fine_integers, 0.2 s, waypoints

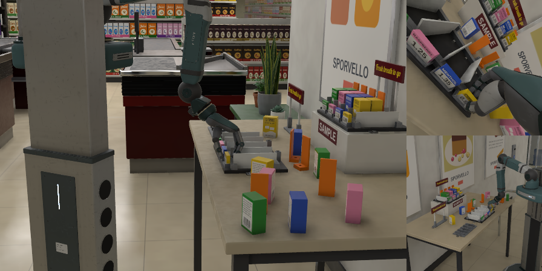R 150 -439 890, -20 -16 -97, 49 -87 4, 24, tips 15 27 124, 21 66 126, 4 66 126. Base. Camera -1343 -1045 1348, 88 41 -24, 42 -91 1
14952,-43898,88959,29203,7563,-3646,2355,1476,2719,12426,2139,6585,12575,354,6563,12571,0,0,0

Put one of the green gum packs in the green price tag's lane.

14950,-43907,89349,29204,7556,-3655,2293,1470,2776,12422,2136,6637,12574,356,6621,12573,0,0,0
